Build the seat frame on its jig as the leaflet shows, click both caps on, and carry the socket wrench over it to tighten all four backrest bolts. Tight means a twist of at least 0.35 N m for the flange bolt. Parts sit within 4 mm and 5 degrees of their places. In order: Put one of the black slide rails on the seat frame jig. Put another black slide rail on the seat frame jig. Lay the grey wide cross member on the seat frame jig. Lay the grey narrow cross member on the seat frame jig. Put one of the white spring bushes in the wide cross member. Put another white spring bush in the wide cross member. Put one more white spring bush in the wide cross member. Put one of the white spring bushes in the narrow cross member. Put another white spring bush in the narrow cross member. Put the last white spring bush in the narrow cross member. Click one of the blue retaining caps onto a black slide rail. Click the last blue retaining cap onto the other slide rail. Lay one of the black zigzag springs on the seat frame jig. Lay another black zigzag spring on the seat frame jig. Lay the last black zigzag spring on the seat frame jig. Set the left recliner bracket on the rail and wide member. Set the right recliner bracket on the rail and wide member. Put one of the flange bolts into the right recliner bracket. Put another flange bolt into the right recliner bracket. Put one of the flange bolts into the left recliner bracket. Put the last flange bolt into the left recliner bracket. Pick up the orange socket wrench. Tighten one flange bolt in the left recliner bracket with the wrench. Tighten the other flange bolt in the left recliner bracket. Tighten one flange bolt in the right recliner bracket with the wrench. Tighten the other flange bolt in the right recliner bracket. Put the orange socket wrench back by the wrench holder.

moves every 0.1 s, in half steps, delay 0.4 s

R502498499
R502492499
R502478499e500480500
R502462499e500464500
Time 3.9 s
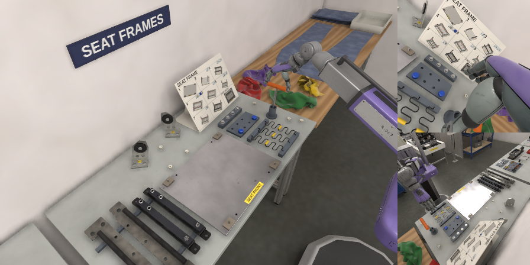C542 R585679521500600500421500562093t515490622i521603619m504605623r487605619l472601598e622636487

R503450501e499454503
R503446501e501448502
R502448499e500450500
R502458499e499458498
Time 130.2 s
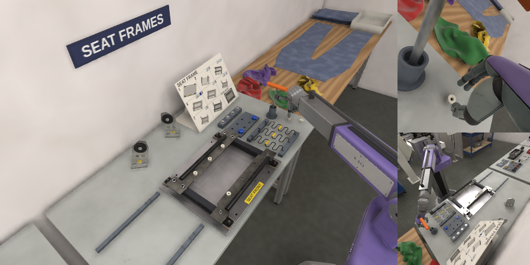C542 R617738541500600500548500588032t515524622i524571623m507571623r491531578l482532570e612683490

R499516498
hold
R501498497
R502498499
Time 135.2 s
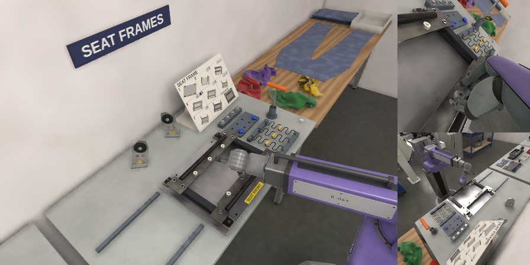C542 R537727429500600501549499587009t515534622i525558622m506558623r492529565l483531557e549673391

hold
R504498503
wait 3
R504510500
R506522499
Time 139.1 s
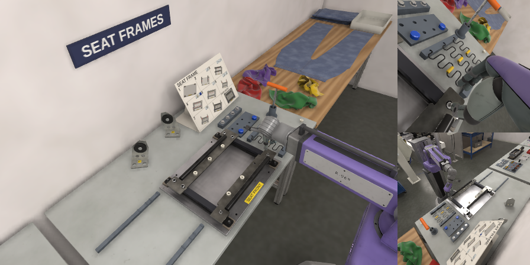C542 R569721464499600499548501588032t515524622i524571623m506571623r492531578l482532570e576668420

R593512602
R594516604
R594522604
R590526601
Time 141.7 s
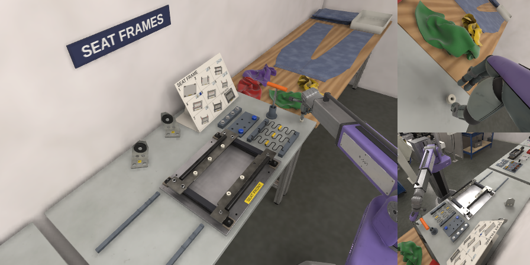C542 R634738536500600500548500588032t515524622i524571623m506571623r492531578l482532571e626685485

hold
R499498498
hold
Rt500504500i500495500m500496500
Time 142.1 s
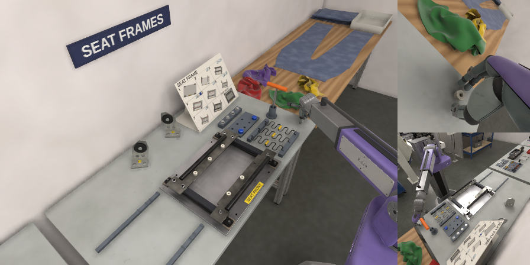C542 R634746536501600500548500588032t515524622i524571623m506571623r492531578l482532571e626691486

Rt500506500i500493500m500494500
R500500500i500493500
Rt500505500i500493499m500494500
Rt500505500i500493499m500494500
Rt500505500m500494500
Rt500505500m500494500
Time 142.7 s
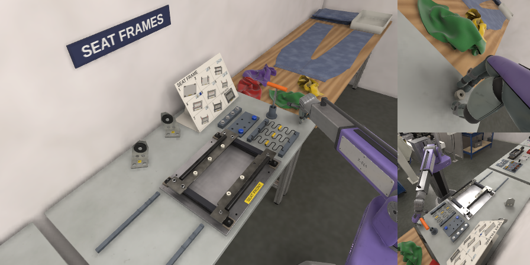C542 R633746536501600500548500588023t515528622i524566623m506567623r492531578l482532571e626691486

Rt500500499i500497499m500499499
Rt500504498i499498499m500497498
Rt501509496i499497499m499495497r500499497l501500498
Rt501514495i499496499m499493497r500499496l502499496
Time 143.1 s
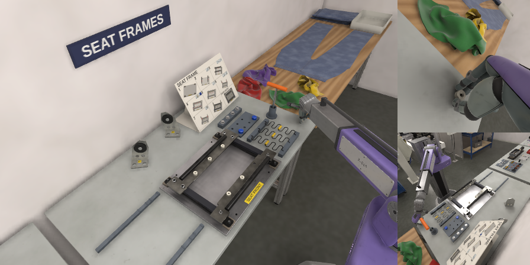C542 R633747536501600500548500588013t515532623i524559622m507561624r492531578l482532571e626691486

Ri499495499
Ri499494499r500499496l502499496
R499494498t500511497r500499496l502499496
R498472496r500499496
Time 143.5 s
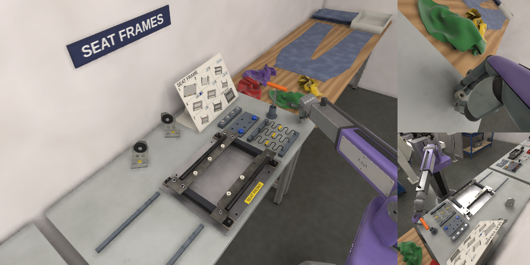C542 R633747536501600500548500588011t515533622i524559622m506560623r492531577l482532569e626691486

R493446492t500509497i499496499m500494498r500499496l501499496
R475430471t501508497i499497499m500495498r500499496
R452430446r500499496
R431448424t501509497r500499496l500501498
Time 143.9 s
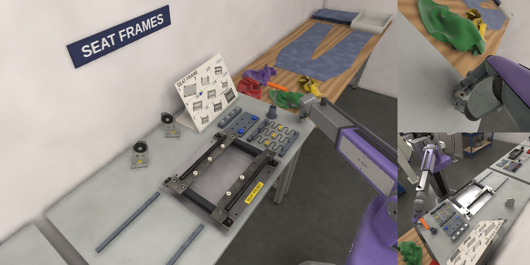C542 R633746536501600500548500587010t515534622i524558622m506559623r492530573l484530564e626691486

R419468410t501510497i499496499r500499496
R412480402t501511496m500494498r499500496
R411486401t501512496i499495499l500501498
R410488399r500500497
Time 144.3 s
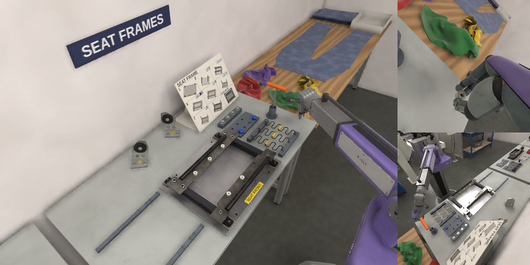C542 R627733529501600500548500587010t515533622i524558622m506559623r492529569l484529560e622681480

R408488400
R409488402r500501497
R411488401499500503500
R412488402
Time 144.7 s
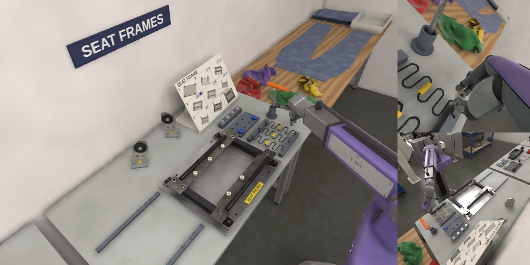C542 R609729510501600500548499587010t515534622i523558622m506559623r492528566l483531558e608676462

R412488402
R409490402
R410490403
R410488403
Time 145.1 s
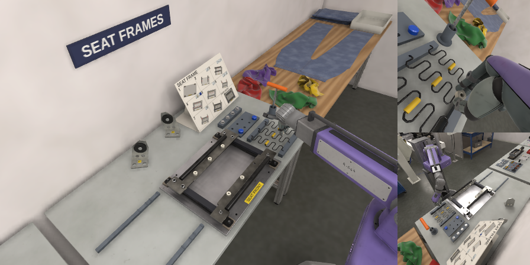C542 R591727490500600501549499587010t515534622i524558622m506559623r492529564l483531557e594674443

R412488402
R418494408
R425502418
R444514440
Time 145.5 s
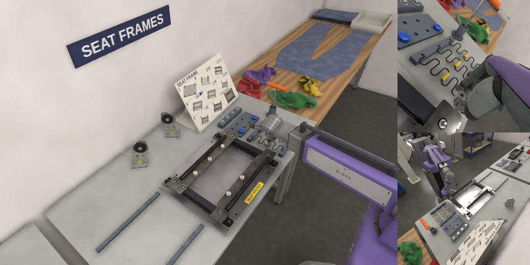C542 R575725472500600501549499587010t515534622i524558622m506559623r492529564l483531557e580672426

R463524461
R483520482
R494508494t500507498i499497499m500496498
hold
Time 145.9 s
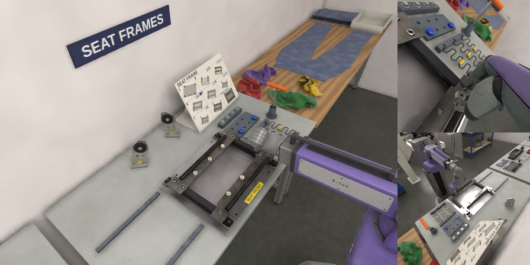C542 R557724452500600501549499587010t515534622i524558622m506559623r492529564l483531557e567671411

hold
Rl501500501
hold
hold
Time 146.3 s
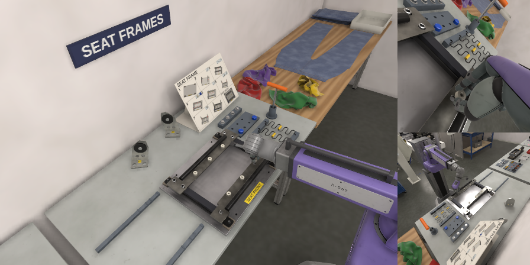C542 R553727449500600501549499587010t515533622i524558622m506559623r492529564l483531557e562674407

R504500503
hold
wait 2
R503508501
R504520503
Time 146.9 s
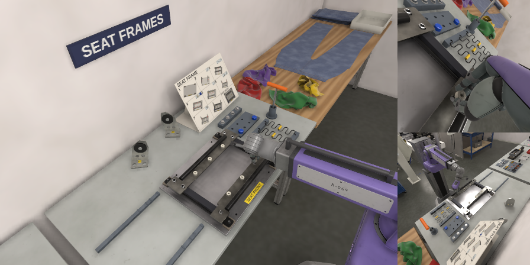C542 R553727449500600500548500587010t515533622i523558622m506559623r492529564l483531557e563673407

R503524501
R503522501
R502514499
R501504502
Rt500509497
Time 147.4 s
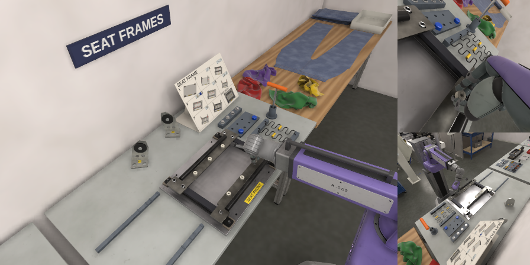C542 R553729449500600500548500588010t514533622i523558622m506559623r492529564l483531557e563675407

Rt500508498
hold
Rt500504499i500498500m500498500r500500499
R502498499t501500500i500501500m500499500r500500501l501500500
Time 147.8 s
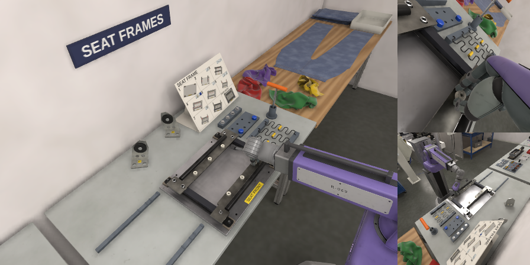C542 R553732449500600500548500587010t514533622i523558622m506559623r492529564l483531557e563678408

R502496499t500499500m500501500r499500500l499500500
Ri500501500r500500499l499500500
R501492502t500499499i500501500m500501499r500500499l500500501
R501484502i500502500m500502499l501500500
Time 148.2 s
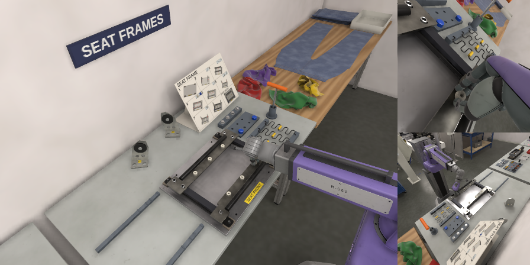C542 R553732449500600500548500587011t514533622i523558622m506559623r492529564l483531557e563678408

R502482499t500495500i500506501m500506500r500500501l501500501
R502488499t500494500i500509500m500508500r499501505l500500506
Rt500496500r499500506l501499507
Ri500504500m500503500l500500506
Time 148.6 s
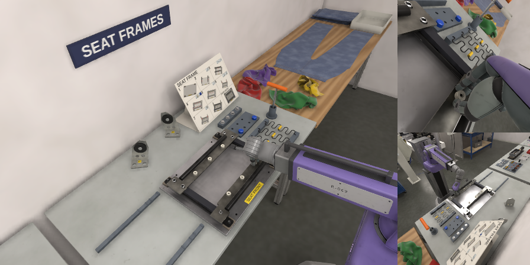C542 R553732449500600500548500587014t514531622i523559622m506561623r492529564l482531557e563677408

Rr500500506l501500506
R502498504t501498500i500503500m500502500r500500505l500502508
R500488521500496500500t501495500i500506500m500506500
R498476542500490500500t501493500i500507500m500507500r500501503l500502504
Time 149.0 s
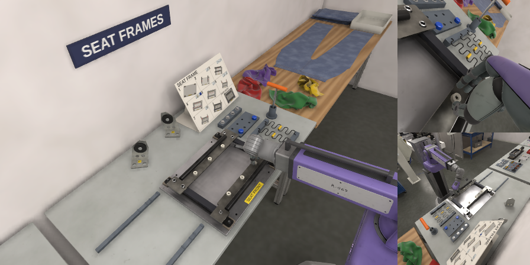C542 R553729449500600500548500587026t514526622i523567623m506568623r492529568l482531561e563675408

R493470570500484500500l500501502
R491472592500480500500l500501502
R489482609500476500500r499501501
R489494618501474502500
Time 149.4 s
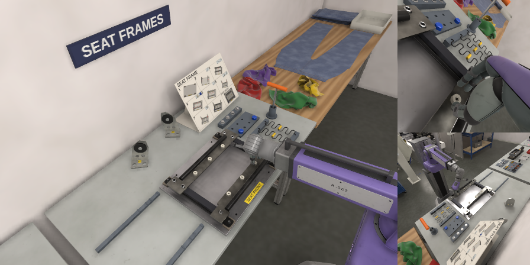C542 R553729450500600500548500588029t515525622i524570623m506569623r492529575l482531567e563675409

R489508620503472501500
R488518623503472501500
R489526620503472501500
R489532618501474502500
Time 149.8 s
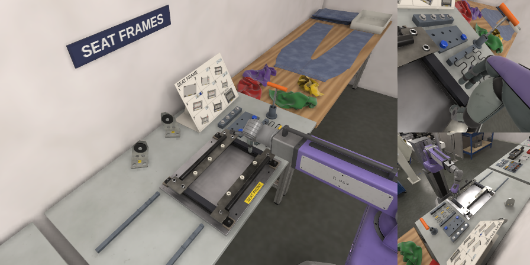C542 R551723468500600499536501593041t515519622i524575623m506576623r492531577l482532570e563671423

R490534606501476502500
R492534593503478501500
R494528572503484501500
R497520552503488501500
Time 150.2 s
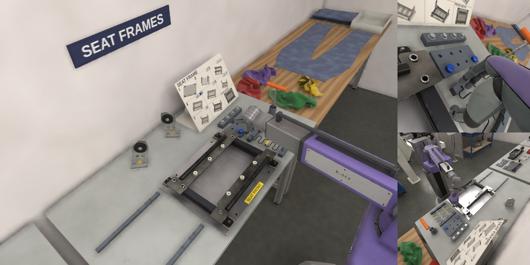C542 R549727493500600499517501599042t515519622i524576623m506576623r491531578l481532571e563673445

R498510529
hold
hold
hold
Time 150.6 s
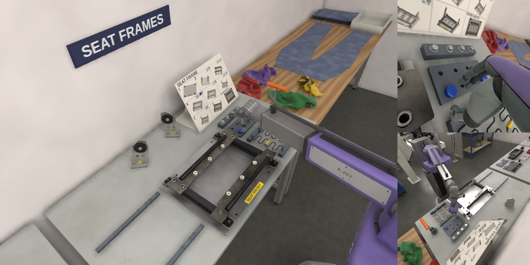C542 R547733512501600499502501600042t515519622i524576623m506576623r491531578l481532571e563679463

hold
hold
hold
R501498497
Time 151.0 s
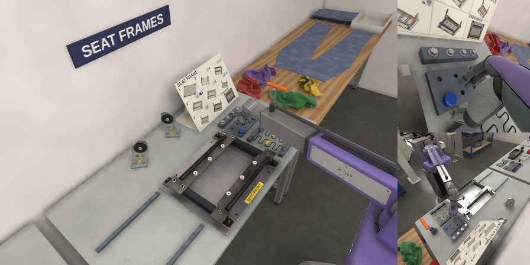C542 R546735516500600500499500600042t515519622i524576623m506576623r491531578l481532571e564681467

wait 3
R500520500498498501500
R501542502
R501546502
R500534500
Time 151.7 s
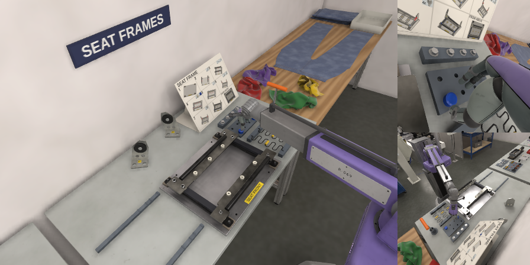C542 R546735515500600500499500600042t515519622i524576623m506576623r491531578l481532571e564681467

R501516497
hold
R502498499
hold
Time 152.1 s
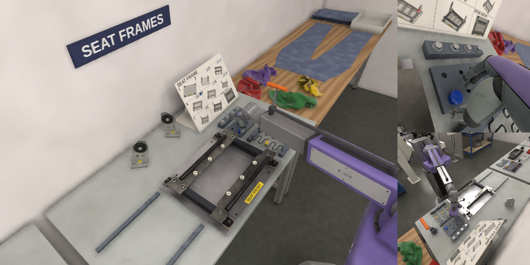C542 R546741516500600499498501600042t515519622i524576623m506576623r491531578l481532571e564687468

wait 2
Rt500501500i500499500m500499500
Rt500505500i500496500m500496500
hold
Ri500496500m500496500
Rt500503500i500496500m500496500
Rt499503500i500496500m500496500
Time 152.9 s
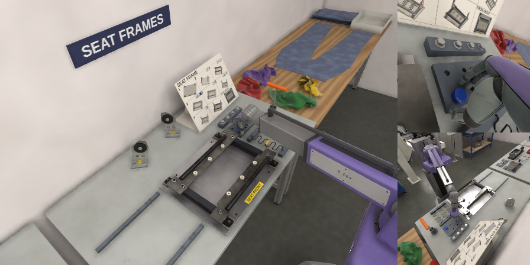C542 R546744516500600499498501600041t515519622i524575623m506576623r491531578l481532571e564689467

Ri500496500m500496500
Rt500503500i500496500m500496500
Rt500503500i500496500m500496500
Rt500504500i500496500m500496500
Rt500499500i500495500m500501500
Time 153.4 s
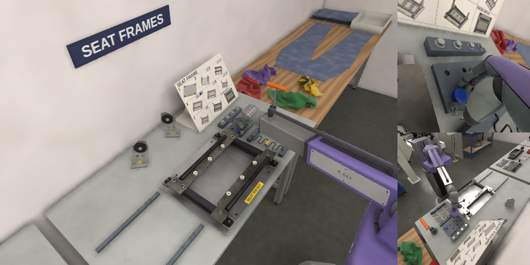C542 R546744516500600499498501600029t515525622i523569623m506569623r491531578l481532571e564689467

Rt500501500i500499500m500499500
Rt502515495i499493498m500493497r500499497l501500498
Rt503529489i498488497m500486495r501499496l502499496
Rt503527490
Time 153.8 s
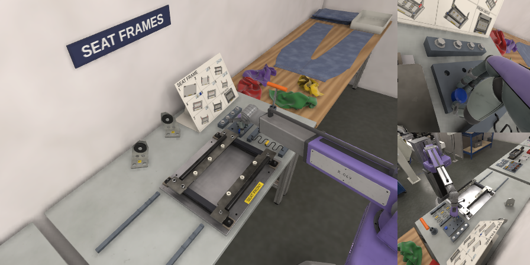C542 R546744516500600499498501600024t515527622i524565623m506566623r491531578l481532571e564689467

Ri498487497m499487495r500499496l502500496
R502484499t503524491i498486496m499486494r500499496l502499496
R501458497r500499496
R498430483t503524490i498487496r500499496l501499496
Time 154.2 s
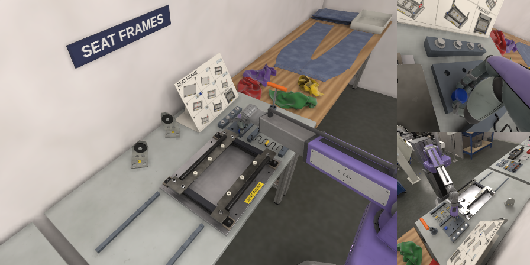C542 R546744516500600499498501600021t515528622i524563623m506565623r491531577l481532570e564689467

R491412459r500499496l501499496
R482412430
R475424404t503528488i497486496m500485494r500499496l500500497
R469442385t504531485i497484495m500483492r500499496
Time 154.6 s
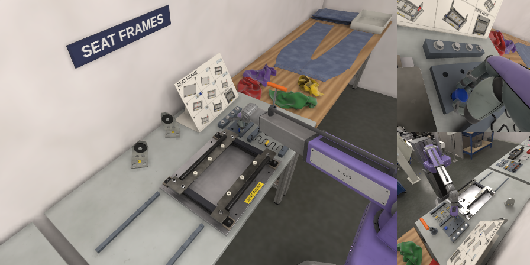C542 R546740516500600500498500600019t515529622i524562623m506564622r492529573l483531564e564686467

R468458376t504534483i497482494m499482491r500500496
R466470372r500500497l500501499
R466480368m499481491r500500497
R464488369r500500497
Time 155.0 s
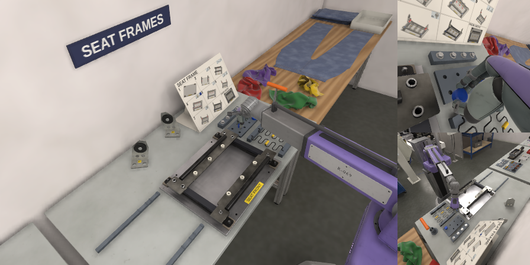C542 R542724503500600500498500600019t515529622i524563623m506564622r492528569l484530559e561671455

R467496370
R466500368
R464504369
R463506367
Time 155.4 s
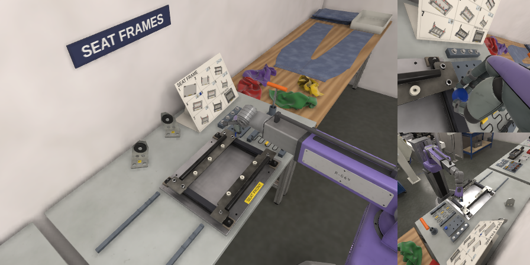C542 R535717478500600500498500600018t515530621i524562623m505564622r492528566l483531557e557666432

R464510369
R466512368
R467514370
R467516370
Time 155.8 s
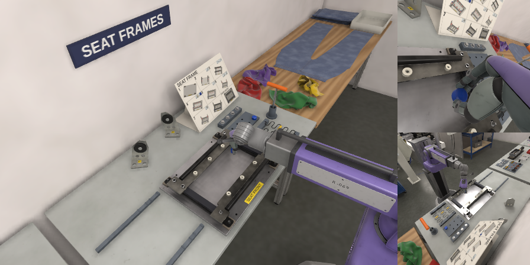C542 R528717451500600500498500600018t515530622i525562623m508564622r492528564l483531557e553666409

R465516371t506534483r499501498l501500500
R466516377
R468516383
R475514400499498498500
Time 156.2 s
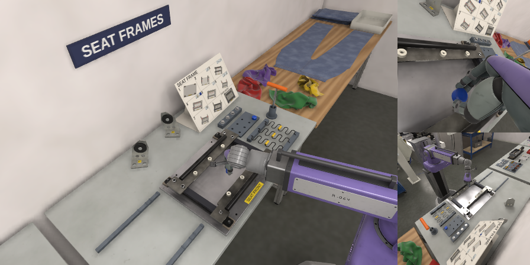C542 R522719428500600501498499600018t515530622i525562623m508564622r492528564l483531557e548667386

R480510422
R486506450
R495502478
hold
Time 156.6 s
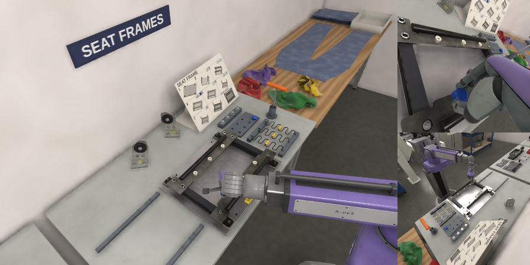C542 R514723399500600501498499600018t516530622i525562623m508564622r492529564l483531556e543670366

R503498501498500501500
hold
hold
hold
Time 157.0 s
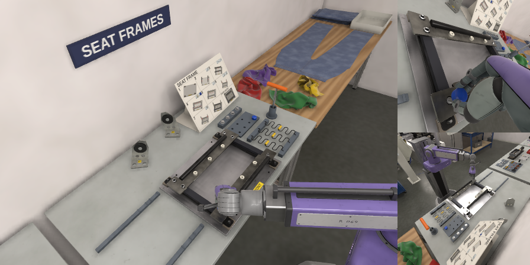C542 R511724388501600501498499600018t516530622i525562623m508564622r492529564l483531556e540671357

R501500502
R502500504
hold
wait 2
R502516499502502499500
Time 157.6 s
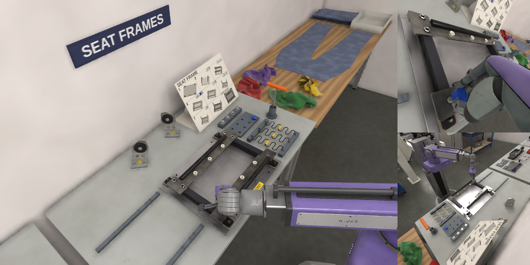C542 R511724388500600500498500600018t516530622i525562623m508564622r492529564l483531556e540671357

R502532499504502500500
R502528499
hold
R503500501
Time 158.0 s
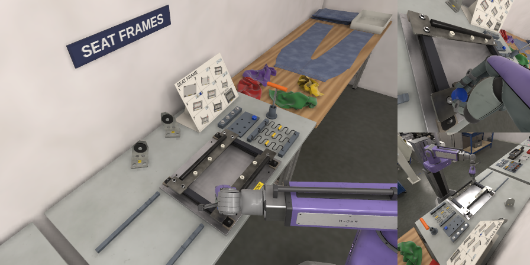C542 R511724388500600500498500600018t516530622i525562623m508564622r492529564l483531556e540671357

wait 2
R501500502
R501504502
R501508502t506534482
R503508501
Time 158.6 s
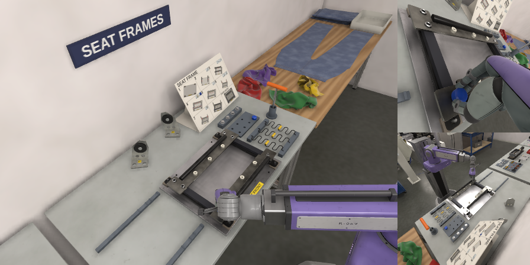C542 R511729388500600502499498600018t516530622i525562623m508564622r492529564l483531556e540676356

R503508501
R503508501
R501508502
R501508502
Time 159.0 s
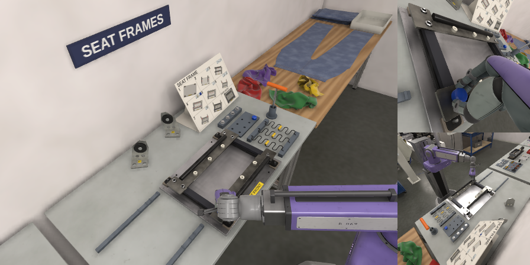C542 R511730388501600502499498600018t516530622i525562623m508564622r492529564l483531556e539676356

R501510502
R501512502
R501514502
hold
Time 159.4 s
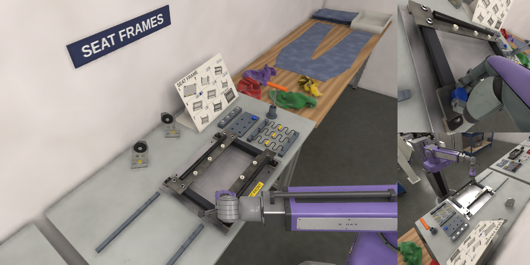C542 R511732388500600502499498600018t518530621i525563623m508564622r492529564l483531556e540678356

R501498502
Rt502533483m498483492
hold
hold
hold
